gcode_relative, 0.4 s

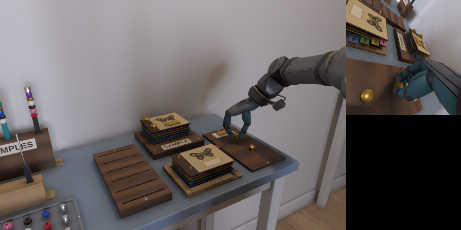R 523 -258 33, 0 0 -100, 74 67 0, 11, tips 13 26 104, 20 49 105, 5 49 106. Base. Camera 48 268 399, 77 -50 -40, -55 -84 -2

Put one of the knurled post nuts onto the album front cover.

G91 G1 X-11.3 Y35.8 Z22.8 A-0.1 B-0.2 C22.0 S0.0
